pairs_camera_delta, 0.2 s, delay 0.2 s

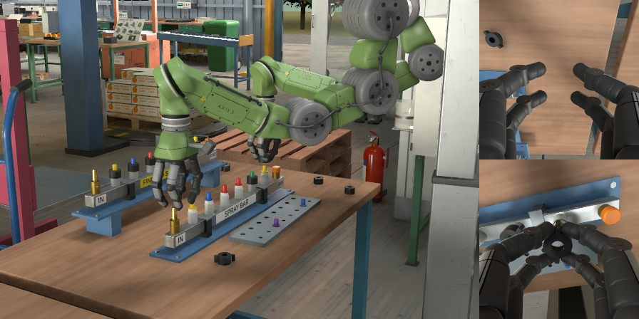R 75 -12 1957, 0 97 25, 65 -19 74, 7, tips 19 -13 146, 18 10 146, -18 9 146, -18 -12 146. L -130 83 1367, 0 97 26, -50 22 -84, 28, tips 18 22 147, 18 -22 146, -18 -22 147, -18 22 147. Base. Camera 633, 0 -97 -26

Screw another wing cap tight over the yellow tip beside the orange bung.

R: position x=+2 y=+11 z=+5 rotation rx=+0.0 ry=+0.0 rz=+0.0 grip=-7 thumb thumb_x=+0 thumb_y=+7 thumb_z=-2 index index_x=+0 index_y=-9 index_z=-3 middle middle_x=+0 middle_y=-12 middle_z=-5 ring ring_x=+0 ring_y=+11 ring_z=-4 | L: position x=+0 y=+0 z=+0 rotation rx=-0.1 ry=+0.0 rz=+0.0 grip=+1 thumb thumb_x=+0 thumb_y=+1 thumb_z=+0 index index_x=+0 index_y=+1 index_z=+0 middle middle_x=+0 middle_y=+0 middle_z=-1 ring ring_x=+0 ring_y=+0 ring_z=-1 | base forward=+0 left=+0 turn_left=+0.0
